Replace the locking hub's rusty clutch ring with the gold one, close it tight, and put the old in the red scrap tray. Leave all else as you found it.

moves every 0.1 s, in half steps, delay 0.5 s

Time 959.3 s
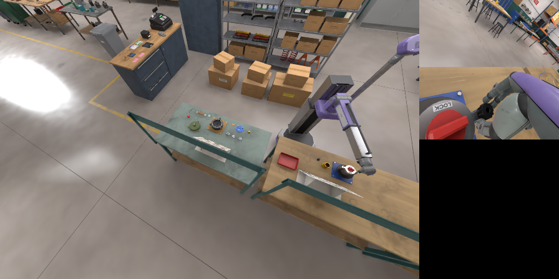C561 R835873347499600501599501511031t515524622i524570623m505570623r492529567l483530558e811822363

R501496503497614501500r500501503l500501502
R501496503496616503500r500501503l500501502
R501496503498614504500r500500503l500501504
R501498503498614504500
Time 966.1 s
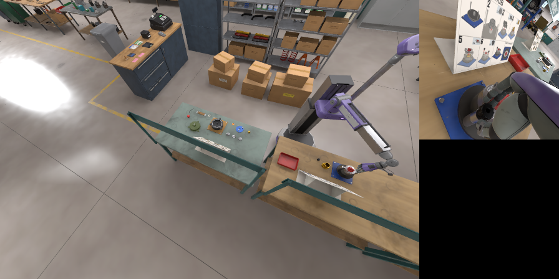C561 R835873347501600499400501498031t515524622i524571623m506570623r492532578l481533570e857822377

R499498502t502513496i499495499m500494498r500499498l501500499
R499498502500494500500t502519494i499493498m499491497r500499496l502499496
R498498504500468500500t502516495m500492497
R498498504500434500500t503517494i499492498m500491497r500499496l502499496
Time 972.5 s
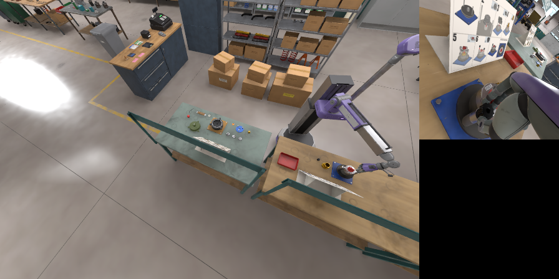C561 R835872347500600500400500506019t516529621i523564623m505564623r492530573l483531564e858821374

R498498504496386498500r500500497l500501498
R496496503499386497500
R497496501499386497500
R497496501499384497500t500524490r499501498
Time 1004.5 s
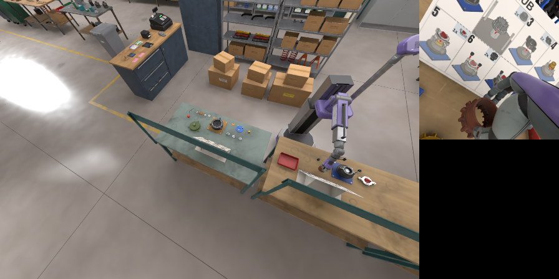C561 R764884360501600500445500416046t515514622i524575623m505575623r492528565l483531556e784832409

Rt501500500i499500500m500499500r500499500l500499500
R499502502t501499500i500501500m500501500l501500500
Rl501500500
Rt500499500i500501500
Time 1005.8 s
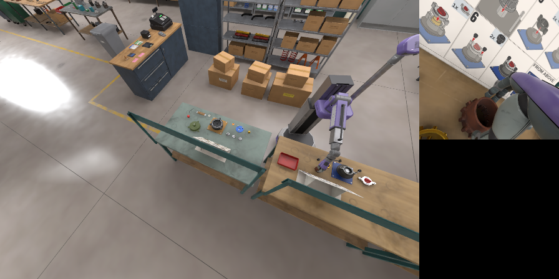C561 R762897361500600500442500419063t515506622i524584623m506585623r493528567l483530559e783842410

R499496502l500501502
R499494502r500501501l500500502
R499490502l500500502
R501480503
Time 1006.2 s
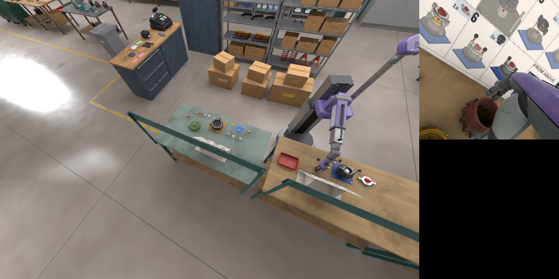C561 R762897361500600500442500419066t515507622i524588623m506588622r492530575l482532567e783842410

R503472504
R514470508498498499500
R528470515500496500500
R550472525500494500500
R569474533500490500500
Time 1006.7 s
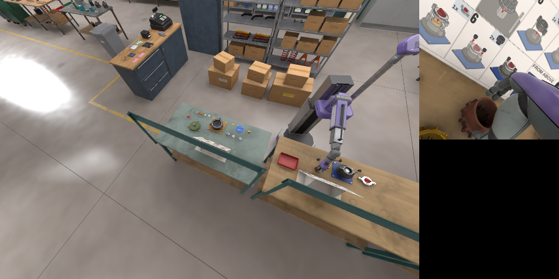C561 R762896361500600500442500419066t515507622i524588623m506588622r492531578l482532569e783841410

R574478536500490500500
R572482535500490500500
R552488526501492498500
R532492517
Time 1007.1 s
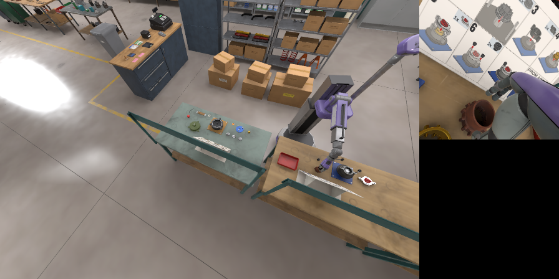C561 R765890363500600500443500418066t515507622i524588623m506588622r492531578l482532570e786836412

R514496508501498498500
hold
R499498502
hold
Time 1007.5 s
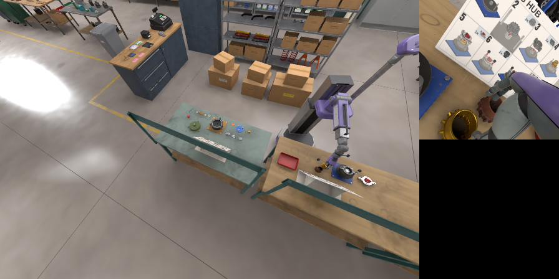C561 R778886369499600500448499415066t515507622i524588623m506588622r492531578l482532570e797833420

hold
R499502502
R499506502
R499512502
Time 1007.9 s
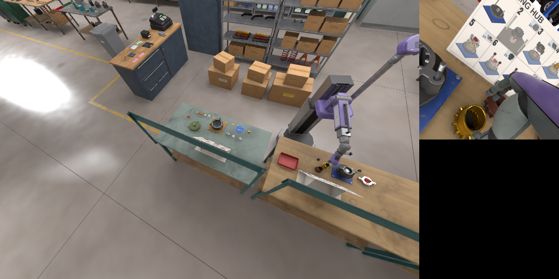C561 R784885372500600500451500413066t515507622i524588623m506588622r492531578l482532570e800832422

R499516502
R499520502
R499522502
R499526502
R499528502
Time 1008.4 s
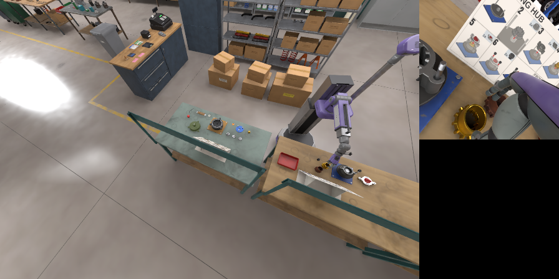C561 R784886372500600500451500413066t515507622i524588623m506588622r492531578l482532570e800832422

R497522501
R499518502t500501500i500498500m501498500
R499512502t500505500i500494500m501495500
R499506502t500508500i500491500m500491500
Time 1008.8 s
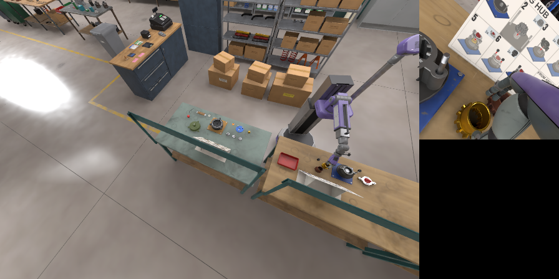C561 R784890372500600500451500413066t515507622i524588623m506588622r492531578l482532570e800836422

Rt500510500i500490500m500490500
Rt500509500i500489500m500489500
Rt500495500i500495500m500496500
Rt501501500i499498500m500499500
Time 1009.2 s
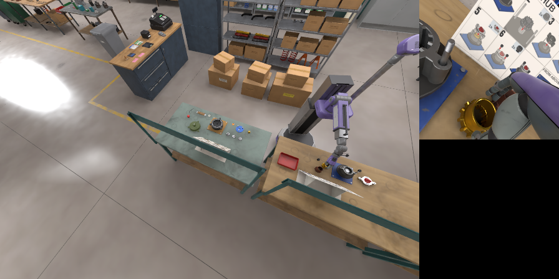C561 R784895372500600500451500413065t515507622i524587623m506588622r492531578l482532570e800840422

Rt501513498i499495500m500496499r500499496l501500497
Rt502524495i499491499m500492498l502499496
Rt502523495i499489499m500490498r500499496
R500500500t502525494i498484498m499485497r500499496l502500496
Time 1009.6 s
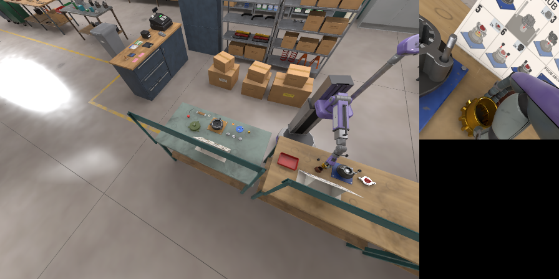C561 R784896372500600500451500413049t515514622i524578623m506578623r492531578l482532570e800841422

Rr500499496l502500496
Rt502525494r500499496l501499496
Rr500499496l500499496
R499496502
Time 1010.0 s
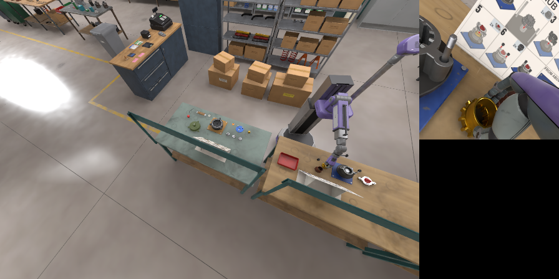C561 R784896372500600500451500413048t515514622i524577623m506577623r492531575l482532568e800841422

R499484502m500487496r500499496l501500497
R499466502t502526493r500499496
R499432502500498500500
R499402502500496500500t502526494r500500497l500501499
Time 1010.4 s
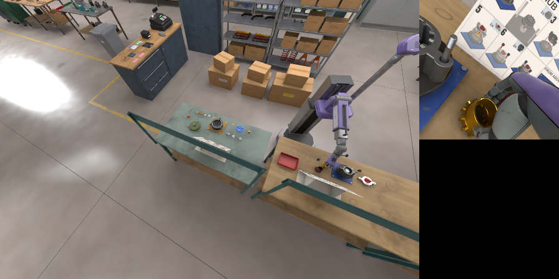C561 R784896372500600500451500413047t515514622i524576623m506576623r492530571l484531563e800841422

R499386502500496500500
R502386501500494500500
R517398493500492500500t501526493r499500497
R536416483498494499500
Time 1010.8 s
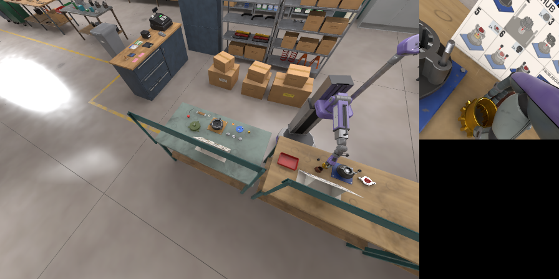C561 R784893372500600500451500413047t515514622i524576623m506576623r492528567l484530559e800838422

R563446468498494499500
R584470459500494500500
R599484452500492500500
R602490451500494500500
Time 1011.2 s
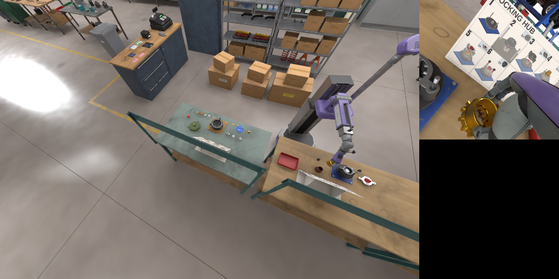C561 R784872372500600500454500411047t515514622i524576623m506576623r492528565l483531557e800821423

R596496454498494499500
R584502459498494499500
R558518472499492497500
R533534486501492498500
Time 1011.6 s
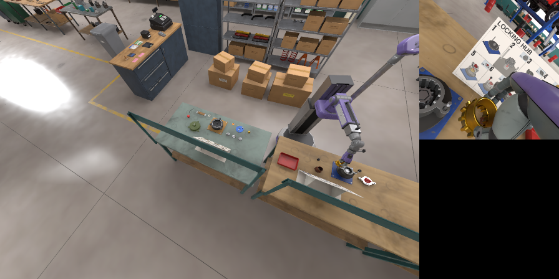C561 R797860366500600500458500409046t514514622i524576623m506576623r492528564l483531557e809811418

R511540497500494500500
R501538503498494499500
R498526504498494499500
R496514503
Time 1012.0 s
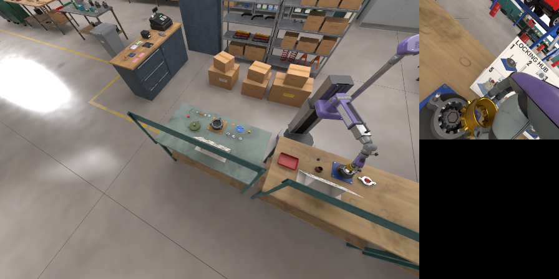C561 R817860356499600500462500408046t514514622i524576623m506576623r492528564l483531557e824811408

hold
R498498504
hold
hold
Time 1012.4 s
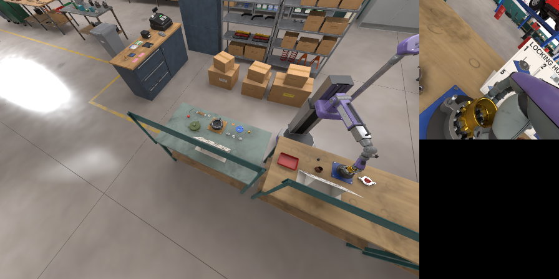C561 R822868354500600500467500406046t514514622i524576623m506576623r492528564l483531557e827818406

hold
hold
hold
R496494503
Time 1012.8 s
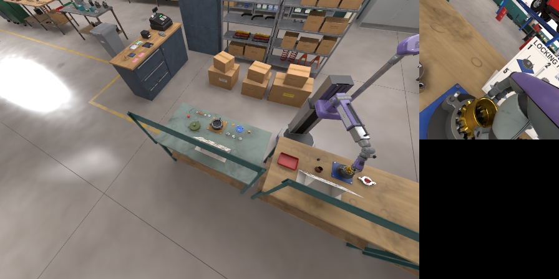C561 R821871354500600500468500405046t514514622i524576623m506576623r492528564l483531557e826820407

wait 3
R499498502500498500500
R499502502
R498506504501498498500
R498510504501498498500
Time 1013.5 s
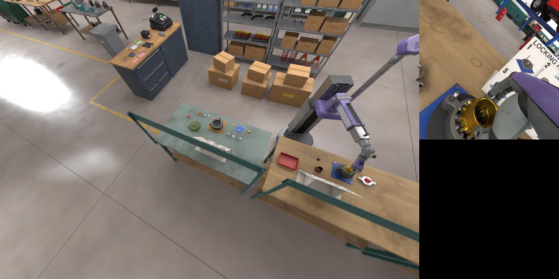C561 R821870354500600500468500405046t514514622i524576623m506576623r492528564l483531557e826820407

R496516503
R499524502
R499528502
R499528502
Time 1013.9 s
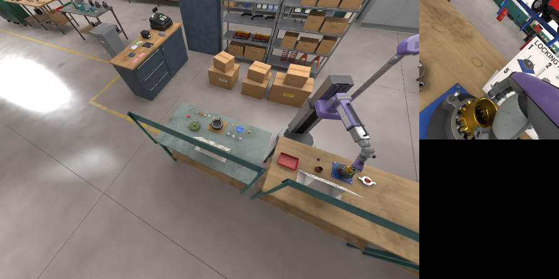C561 R821871354500600500469500405046t514514622i524576623m506576623r492528564l483531557e826820407

R498522504
R498514504
hold
hold
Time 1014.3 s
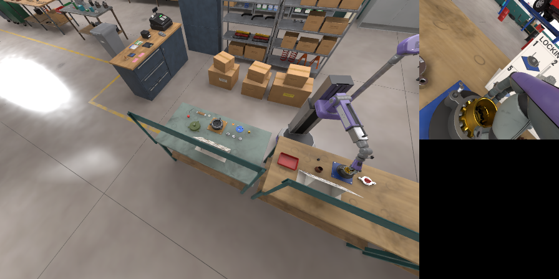C561 R821876354500600501470501405046t514514622i524576623m506576623r492528564l483531557e825824406

hold
R499498502t501519496i499489498m500490497
R499496502t500507499i500496500m500497499r500500499l501500500
Rt500499500i500501500m500501500r500500499l500500499
